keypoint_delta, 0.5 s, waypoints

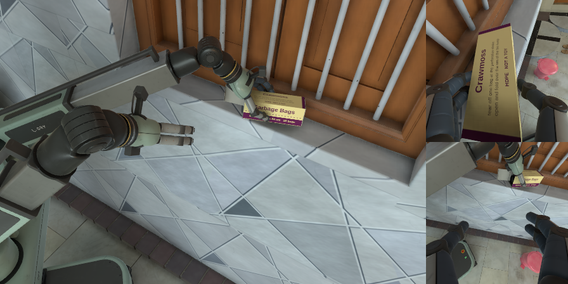R -99 530 542, 36 66 66, 93 -16 -34, 99, tips 0 -59 146, 12 58 146, -12 58 146. L 164 651 778, 68 73 2, -19 21 -96, 64, tips 0 42 145, 12 -42 146, -12 -36 146. Camera 1947, 1 72 69, 100 -1 0

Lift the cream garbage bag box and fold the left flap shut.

R500500500496501501504499498t500500500i500501500m500501500 L454450429501504540424548509t500484498i500512499m500512498
